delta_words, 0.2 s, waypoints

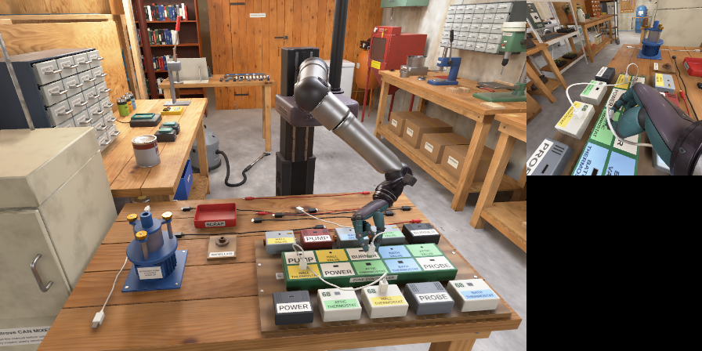R 285 561 671, 1 77 -64, -100 -6 -8, 5, tips 15 33 124, 16 60 125, 7 45 63, -10 42 56, -22 42 51. Base. Camera 670, -1 45 89, 100 1 0

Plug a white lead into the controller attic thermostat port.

R right 1 down 12 near 1 tipaway 0 close 5t501515495i503485495m500500501r501500500l500500500 B500500500
